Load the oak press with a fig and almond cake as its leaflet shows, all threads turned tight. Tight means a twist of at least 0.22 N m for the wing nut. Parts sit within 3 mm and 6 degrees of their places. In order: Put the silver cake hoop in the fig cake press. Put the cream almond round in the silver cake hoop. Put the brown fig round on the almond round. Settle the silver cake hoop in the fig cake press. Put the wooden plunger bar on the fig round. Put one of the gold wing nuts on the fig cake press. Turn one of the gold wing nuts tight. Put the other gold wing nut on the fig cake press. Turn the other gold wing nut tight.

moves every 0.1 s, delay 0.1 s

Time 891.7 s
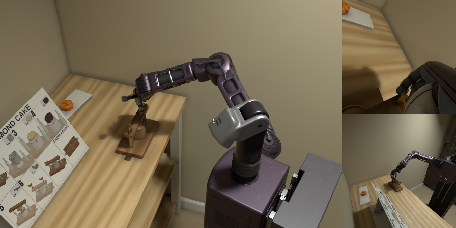C542 R467765550500600500472500596028t512511605i513566605m506536562r492534556l482533550e538700519

R526500500500491501500
R526499491501491500500i498502500
R521499483501491500500
R512500479500491500500
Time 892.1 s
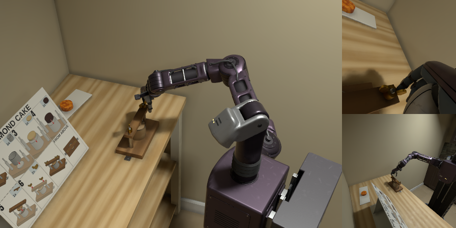C542 R475766552500600500460499592030t512511605i513570606m506536562r492534556l482533550e550703522

R500499480499491500500
R489499485500490499500i500495500
R481499492500490500500i501495500
R477500501500490500500i502495500
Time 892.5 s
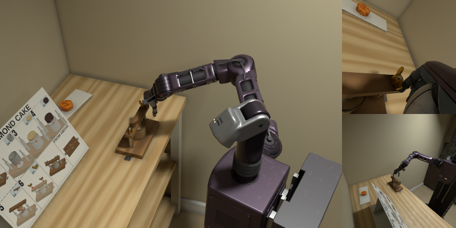C542 R477766546500600500449500586030t512511605i511570605m506536562r492534556l482533550e555704522

R478500509500491500500
R484500516500490500500i502500500
R494501519500490500500i502503500
R507501520500491500500i501505500e509501501
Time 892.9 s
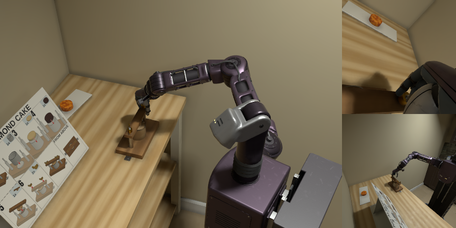C542 R469766548500600501439500579026t512511605i513563605m506536562r492534556l482533550e549704522

R519500515500491500500i500505500
R526499508500491500500i499505500
R527499499500491500500
R524499491500491500500
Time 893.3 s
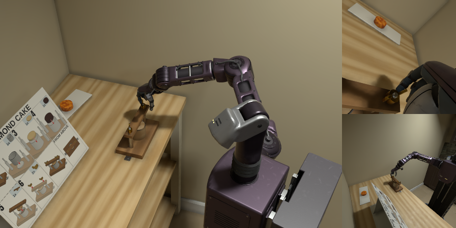C542 R474766554500600500429500570029t512511605i514569605m506536562r492534556l482533550e555705523

R516499485500491500500i498498500
R505499481500491500500i499496500
R493499482500491500500i499494500
R483500486500490500500i501493500
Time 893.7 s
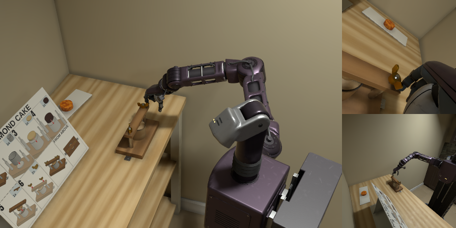C542 R481766550500600500421500561031t512511605i512573605m506536562r492534556l482533550e563706523

R477500493500490500500
R476500501500490500500i502496500
R480500509500490500500
R488501517500491500500i501503501
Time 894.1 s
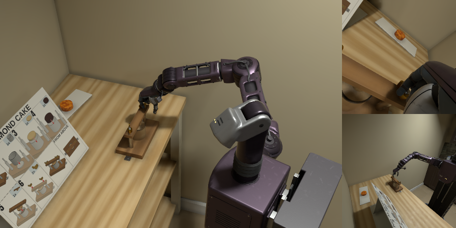C542 R474766548500600500414499551026t512511605i512563605m506536562r492534556l482533550e558706523

R500500521500491500500i501505501
R513500521500491500500i500505501e505505501
R521500515500491500500i499505500e514505501
R526500509501491500500e520504501
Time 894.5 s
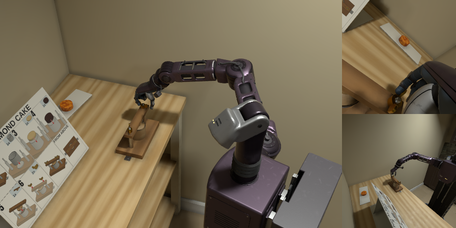C542 R472766555500600500408500540028t512511605i514566606m506536562r492534556l482533550e555708523

R525500500501491500500
R520499491500491500500
R510499483500490500500i499496500
R498499479500490499500i500494500
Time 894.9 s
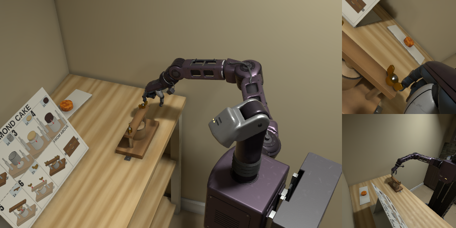C542 R481766556499600501404499528031t512511605i512573605m506536562r492534556l482533550e563710523

R488500480500490499500i501494500
R480500485500491500500i502495500
R477500494500491500500i502497500
R478500503500490500500i502500500
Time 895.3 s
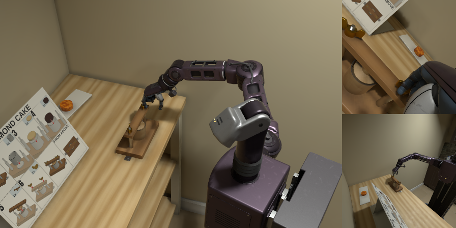C542 R478766550500600501401500516028t512511605i511565605m506536562r492534556l482533550e562710523

R484500513500490499500i501503500
R493501521500490500500
R504500523500491500500i500505501
R514500522500491500500
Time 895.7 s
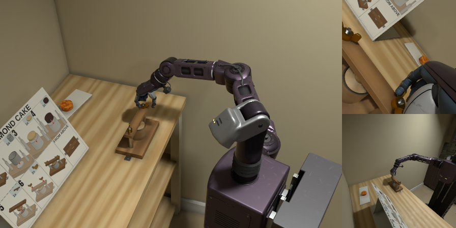C542 R472766554500600500400500503027t512511605i514564605m506536562r492534556l482533550e552713523

R521500515500491500500i498504500
R524500507501491500500
R521500497501491500500i498497500
R514499487501491500500i499494500
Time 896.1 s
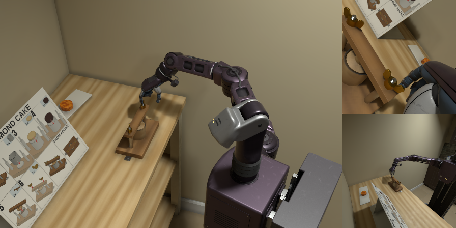C542 R478767560500600500401500490031t512511605i513573605m506536562r492534556l482533550e552716523

R504499480500491500500i500493500
R494499477500491499500i502493500
R485500480500490499500i502494500
R478500486500490500500i502497500e476499499
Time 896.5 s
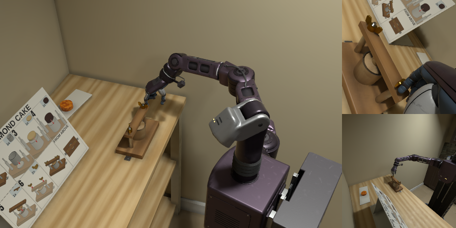C542 R481767556499600501402500479029t512511605i511568605m506536562r492534556l482533550e556716523

R478500497500490500500i502500500
R482499509500490500500i501503500
R489500513500492499500i500505500
R494500508500496500500
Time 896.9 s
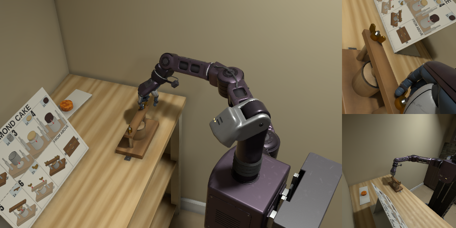C542 R474767554500600500406500466026t512511605i514562605m506536562r492534556l482533550e545716522

Ri499505500
R500499500
Ri498504500
R499499500500499500500t500506499i498497500
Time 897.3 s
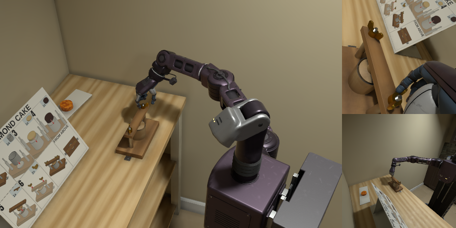C542 R472767556500600500408500462028t512511605i514567605m506536562r492534556l482533550e539717521

R497499500501493499500i499495500
R496499500501487499500t500505500
R495498498500489500500i499495500
R494498496i500497500
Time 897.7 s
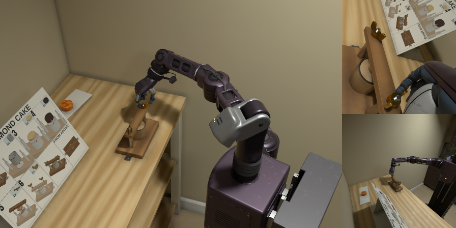C542 R472767556500600501411501454022t512516604i513565605m506536562r492534556l482533550e533718519

R495497496500499500500t500507499i500493499m500500498r500500498l500500499
R497498496t501513498i501489498m500500497l500500498
R498498497t500499500i499500500m500500501r500500501l500500501
Ri499504501r500500501l500500501
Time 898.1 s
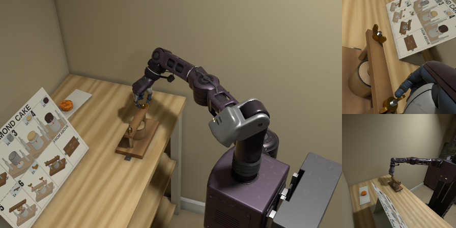C542 R469766555500600500413500450011t513523604i513557604m506536560r492534554l482533549e527718516

Ri499506501
Rt500499500i500501500
Ri500499500
R500499498500501500500i500498500
R500499498500509500500
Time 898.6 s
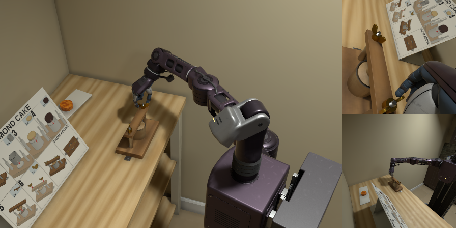C542 R469766555500600500413500450017t512519604i512560605m506536563r492534556l482533550e526718516

R501499499500517500500
R502499498501523500500
R502499499501528500500
R500499498500534500500
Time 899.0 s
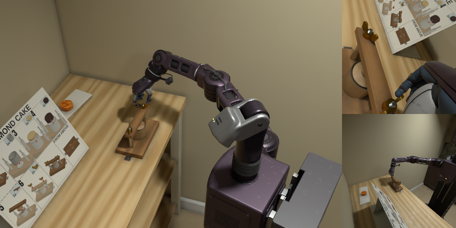C542 R469766555501600500406501466017t513519604i513561606m506536563r492534556l482533550e538717520

R500499499500538501500i500498500e530481504
R500499498500539501500
R501499498500539501500
R500499498500539501500i500498499
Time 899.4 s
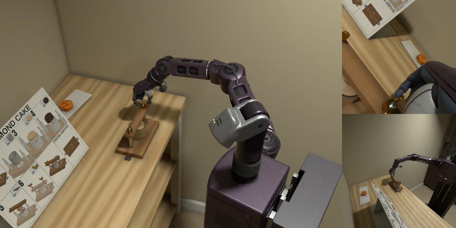C542 R469766555501600501401501513017t512519604i513560606m506536563r492534556l482533550e549711523

R500499498500540501500i500497499e500487499
R500499498500540501500e498495499
R500499499500538501500t502501500
R500499499500533500500t502506499i500494499m500500499r500500499l500500499
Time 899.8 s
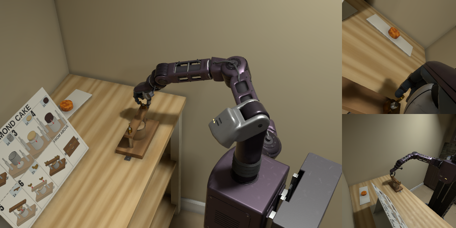C542 R469766555500600500421500561016t511519604i513559605m506536563r492534556l482533550e550705522

R500499499500529500500t503510498i501490498m500500497r500500497l500500498
R500499499501526500500t503511498i501489498l501500498
R500499499501523500500t504509498i501491498m500500497l501500498
R500499498500521500500t504505500i500494499m500500497r500500498l501500498
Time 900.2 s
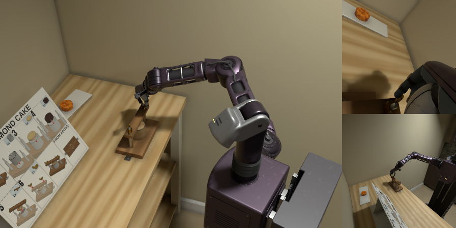C542 R469766555500600500451500587012t509522603i514557605m506536560r492534553l482533548e545704521

R501499498500518500500t505502500i500496499r500500498l500500498
R501499498500515500500t505501500i499498499m500500497r500500498l500500498
R501499498500513500500t506500500i499499499m500501499r500501499l500501499
R501499498500512500500t506499501i499499500l500501500
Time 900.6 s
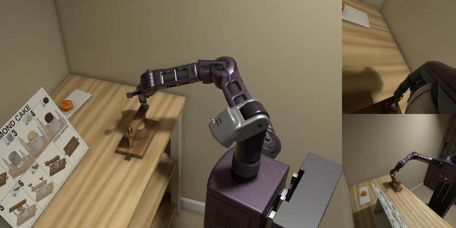C542 R469766555500600501473499596012t507522603i514558605m506536557r492534551l482533546e541704520

R501499498500509500500m500500502r500501501l500500501
Rt507500501i499498500l500500502
R501499498m500500502r500500501
Ri498499500r500500501
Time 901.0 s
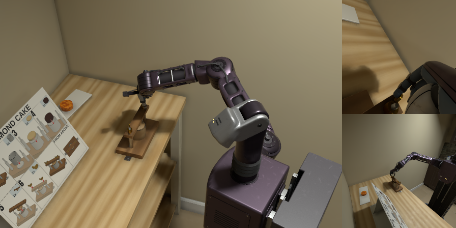C542 R469766555500600500484500599013t506522604i515558605m506537558r492535551l482534546e539704520

Rt507499501m500500501
R501499498500499499500m500500501r500500501
R501498498500494499500t507497501i499501500m500500502r500500501l500500501
R501496498500489500500t507495501i499503500m500500503r500500502e508497502
R501489498500485500500t506494501i498504500l500500501e511493502
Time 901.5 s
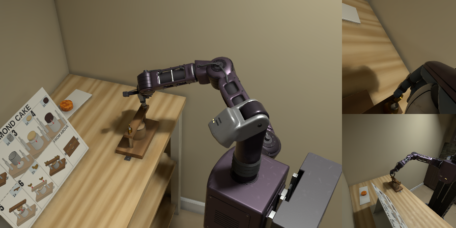C542 R469766555500600500481500598013t506522604i514558606m506537560r492535553l482534548e539704520

R501478498501486501500t506491500i498508499l500500501
R502464496503491502500t505479500i498520499r500500501
R505456492506497505500t502480499i499520499
R512457484513500510500t500487500i500512500r500499501l501499501
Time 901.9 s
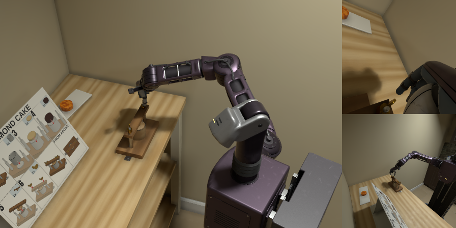C542 R470759555499600502464498593030t513510605i512569605m506537562r492535554l482534549e544701520

R518464477519500515500t499496500
R521471473522500517500
R519476475521500517500e533504501
R514482479517500514500e523503500
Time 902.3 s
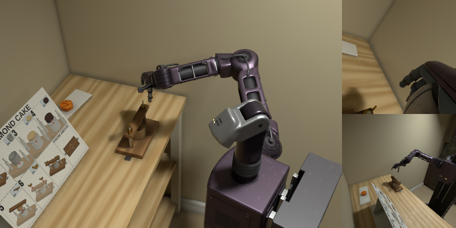C542 R475744549482596523466472590049t513497605i512581605m506537562r492534555l482533550e558698521

R509488485512500510500e514504500
R504494492506500505500
hold
hold
